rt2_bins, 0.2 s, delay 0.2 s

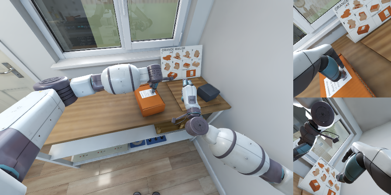R 624 -228 221, 93 -13 -33, 34 9 94, 31, tips 21 23 153, 22 93 154, 9 54 93. L 720 -47 103, 1 -1 -100, -99 -13 -1, 2, tips 21 -42 153, 24 -74 155, 9 -54 93. Base. Head 0 48. Camera 171 1 622, 67 0 -74, 0 -100 0

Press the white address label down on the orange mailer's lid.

0 128 128 128 128 128 128 190 128 128 128 128 128 128 128 128 128 123 140 137 128 128 128 249 128 128 128 128 128 128 128 128 128 128 128 128 128 128
